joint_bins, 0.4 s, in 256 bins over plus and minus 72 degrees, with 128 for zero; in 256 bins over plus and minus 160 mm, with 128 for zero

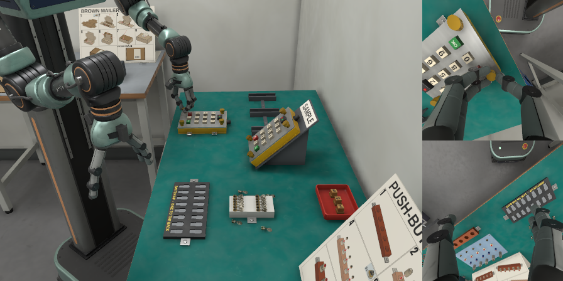R joints 14 -7 100 -7 -114 -91, 476 -204 202, 0 0 -100, 0 100 0, 126, tips 0 -75 146, 12 74 147, -12 74 147. L joints -44 27 118 20 -72 13, 182 329 53, 0 0 -100, -100 0 0, 7, tips 0 13 145, 12 -12 146, -12 -10 147. Torso joints 889. Base. Camera 1031 -570 679, -53 66 -54, 79 61 -4

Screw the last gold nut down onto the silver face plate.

128 128 128 128 128 128 255 128 128 128 128 128 128 128 128 128 128 129 128 129 128 43 0 128 128 128 128 128 128 128 128 128 128 128 128 128
